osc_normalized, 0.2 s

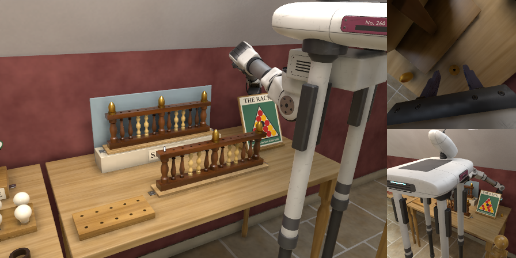R 690 -347 59, -15 16 -98, 72 70 0, 54. Base. Camera -283 897 635, 70 -61 -36, -65 -76 3

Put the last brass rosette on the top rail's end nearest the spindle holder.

[0.032, -0.012, -0.057, 0.012, 0.018, 0.042, 0.02, 0.000, 0.000, 0.000]
